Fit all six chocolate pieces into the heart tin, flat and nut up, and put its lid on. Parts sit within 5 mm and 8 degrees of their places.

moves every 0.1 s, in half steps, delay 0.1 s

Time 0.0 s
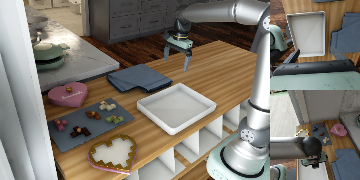C533 R555616487500600500437500577110e608541416

hold
B505500500
B517500500
B530499500
B533499501
B524500501
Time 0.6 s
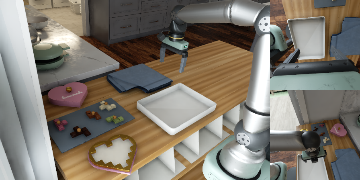C533 R548616482500600500437500577110e602541411

hold
hold
hold
hold
hold
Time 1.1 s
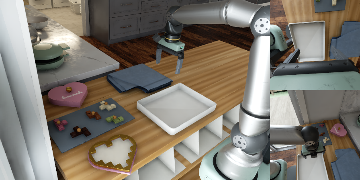C533 R545616479500600500436500577110e597541408

hold
R466514491500502500460
R429530482500504500460
R403540475500506500460
R393546472500508500463
R387548470500508500500
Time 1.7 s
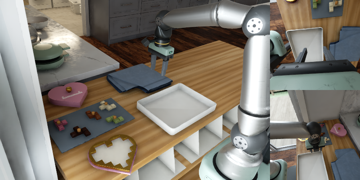C533 R532622476500600500439500579056e592542412

R385548469500508500500
R386546468502510501500
R386548468501510503500
R387548470499510502500
R386548472500510500500
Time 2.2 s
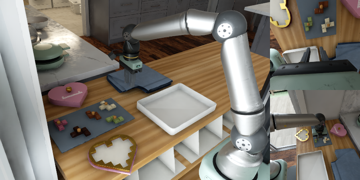C533 R500635467500600500446500584033e573550421

R387550470502510501500
R390552470501508503500e419560518
R401556474499506502500
R418560480500506500500
R446556485502504501500
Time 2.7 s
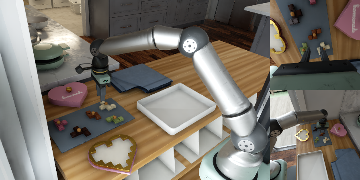C533 R469649459501600500453501588033e549566426

R473548495501502503500
R492528502
hold
R500500500
hold
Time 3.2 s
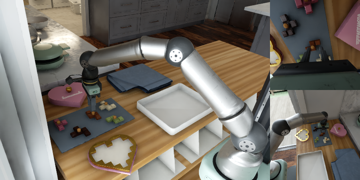C533 R462659457500600500455500589033e542573426

R501502498
R507512493
R510522487500502500500
R506526490
R502526497
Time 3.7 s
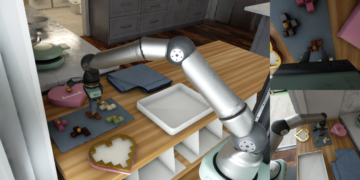C533 R463663456500600500456500590033e542573426

R500522500
R500516500
R500508500
hold
hold
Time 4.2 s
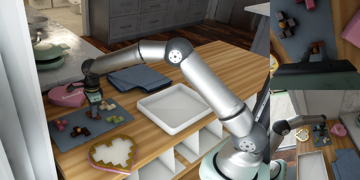C533 R463667455500600500456500590033e541574426

R500500500500500500467
hold
hold
hold
R500496496500502500500
R504480482500512500500
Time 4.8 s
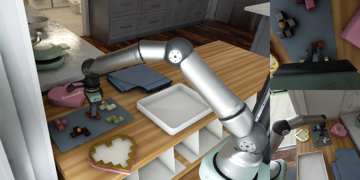C533 R463667455500600500456500590014e541574426

R510464461500528500500
R517470438500548500500
R520484421500564500500
R523494418499572497500
R519496423498574499500
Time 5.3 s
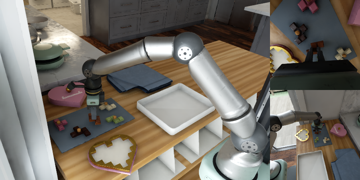C533 R466661442499600500489500599014e545566416

R519498427500572500500
R519500427500572500500
R520500425500574500500
R519500423500572500500
R521500419498568499500
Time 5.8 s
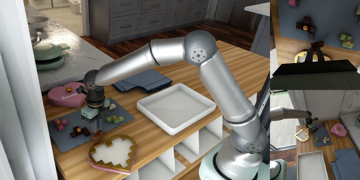C533 R472661419499600500562500578014e549559401

R519504423498562499500
R516508439500546500500
R512510458500528500500
R505508480500514500500
hold
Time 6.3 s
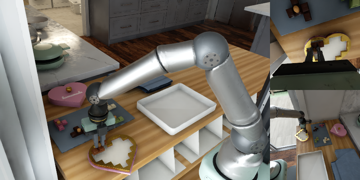C533 R477663403500600500590500545014e553556390

R500500500
R500500500
hold
R499502502
R500504504498500499500
R500508504
R499510502
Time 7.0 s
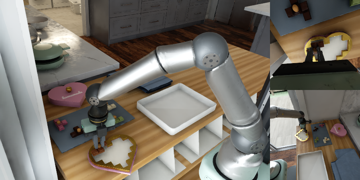C533 R476663403500600500590500544014e552557390

R500510500e496504507
R500510500e496502507
R499512502e493504503
R497512501
hold
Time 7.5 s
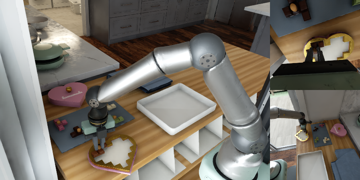C533 R476666403500600499590500544014e551558391

R500502500
hold
hold
R500500500500500500510
R500500500500500500508
hold
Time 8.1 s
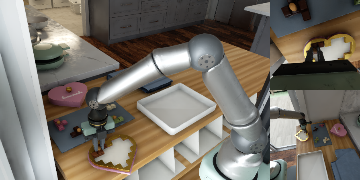C533 R476667403500600499590500544018e550558391

hold
hold
R492480505498504499500
R481454512498512496511
R453456527491530492500
R422478543481552488500
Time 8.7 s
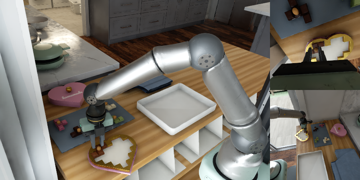C533 R474662405501600498592500540022e550558392

R406494553474564489500
R411498549470568491500
R413500545471570494500
R414500544471572498500
R413500543469572504500
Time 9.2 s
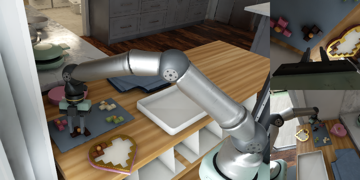C533 R451659417503596474598493484033e532577404

R412498544470570507500
R407498548472570511500
R402498552472572515500
R401500554475568518500
R403502555480562518500
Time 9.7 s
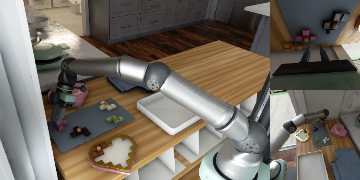C533 R426658430471585456568486428033e525594419

R421508545486546515500
R446518535493530512500
R470516519496518507500
R487506506498508503500
hold
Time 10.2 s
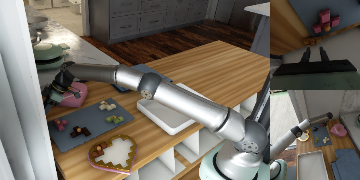C533 R409661440447576462539482410033e522608425

R500500500
hold
hold
R500510500
R502520501
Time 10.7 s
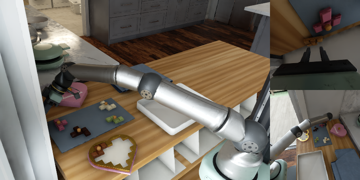C533 R408661441446576463538482409033e522607425

R501524503501500498500
R501518503501500498467
R500512500
hold
hold
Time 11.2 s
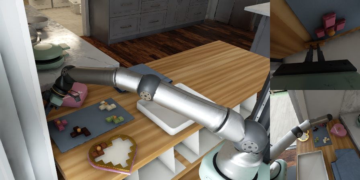C533 R409665441447576463538483409014e521609425

R500502500
R510480495500488500500
R526450488502470501500
R560440476501450503500
R594458462501434503500
R616476452501426503500
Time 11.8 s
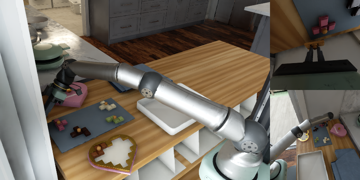C533 R415658438455576453557484419014e523605427

R622488451501422503500
R623494453501422503500
R621498457501422503500
R613498461501422503500
R601500466499422502500
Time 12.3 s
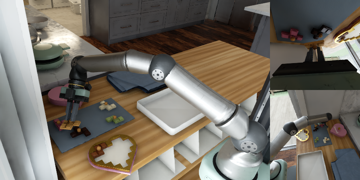C533 R447654425493576435596488476014e531588425

R591500471499422502500
R579500478498422503500
R572500483496422502500
R565500486497422501500
R561498488497422501500
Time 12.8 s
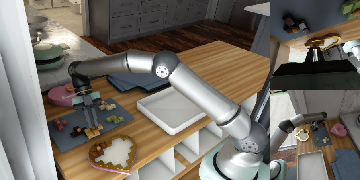C533 R471654418536576445588492547014e531584420

R561498488497422501500
R557500491496422500500
R552498492496422500500
R547500496496422500500
R544500497496422500500e523464470
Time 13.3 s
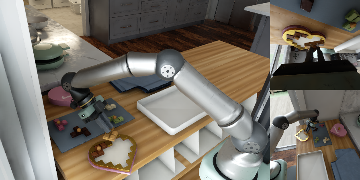C533 R487654415564575481533496594014e533578410

R540504496497424498500
R538508495498426499500
R531514496498440499500
R520516498498460499500
R510512499498478499500
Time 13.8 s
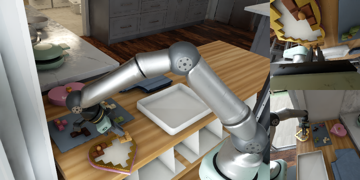C533 R498656415563574523466499594014e540568402

hold
hold
R500502500
hold
R500504500
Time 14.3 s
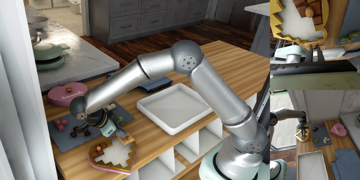C533 R500658414561574529457500590014e541567401

R498508499
R498510499503498499500
R500510500
R500510500
R499512502
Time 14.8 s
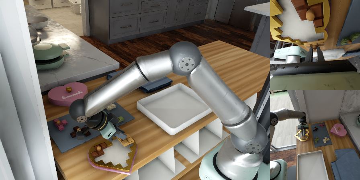C533 R499659414561574530456499590014e540568400

R500512500502498501500
R500510500
R500510500500500500500
R500512500
R500512500
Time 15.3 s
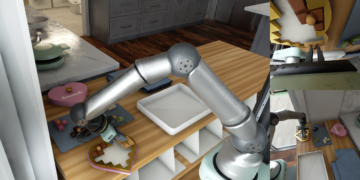C533 R499663414560574531456498590014e539569400

R501510503
R502508504
hold
R500502500
hold
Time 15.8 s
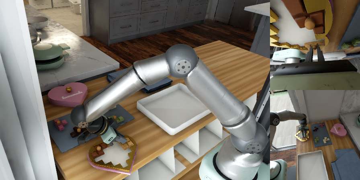C533 R500665415560573531456498590014e538570401

hold
R500502500500500500510
R500502500500500500508
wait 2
R499494502
R495472511498500503500
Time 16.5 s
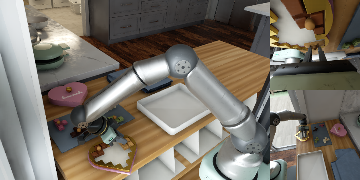C533 R500665415560573531456498590022e538570400

R490456527496500507511
R478468559492500516500
R464488588487500525500
R460498602483500532500
R460502602482500536500e530488563
